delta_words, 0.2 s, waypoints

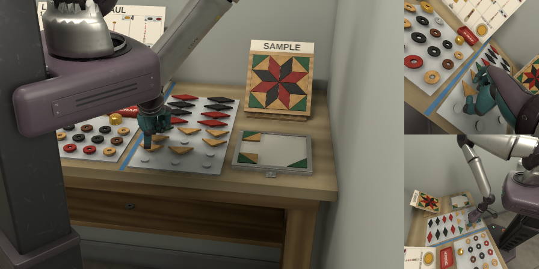R -133 583 1074, 0 100 0, 0 0 100, 21, tips 17 22 106, 17 72 107, 6 43 74, -10 41 66, -22 39 59. Base. Camera 608, 0 46 89, 100 0 0

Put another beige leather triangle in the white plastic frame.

R down 3 open 1t500500500i499500500m500500500r500500499l500500499 B500500500
